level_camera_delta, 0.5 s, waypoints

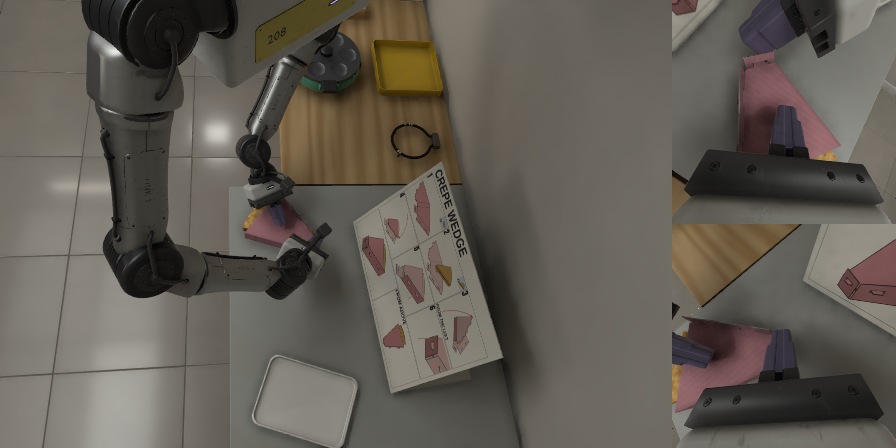R 112 1139 506, 42 57 70, 86 0 -52, 0. L 26 1144 567, 40 64 -66, -85 0 -52, 0. Base. Camera 1190, 13 89 44, 99 -14 0

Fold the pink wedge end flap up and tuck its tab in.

R493500504500500500501 L501503501501500500500 B500500500
